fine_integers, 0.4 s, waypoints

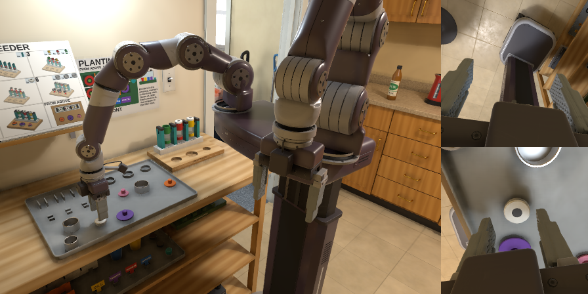R 492 -290 938, 1 0 -100, 11 -99 0, 51. L 280 256 1214, -1 0 -100, 29 -96 0, 94. Base. Camera 651 559 1538, -54 -73 -42, -81 58 3
49246,-29049,93847,-31340,-1792,-89,5110,27994,25598,121368,-31054,-4648,94,9400,0,0,0

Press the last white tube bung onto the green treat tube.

49114,-29140,93861,-31333,-1794,-106,5110,27978,25597,121369,-31053,-4647,97,9400,-13,-1,-2
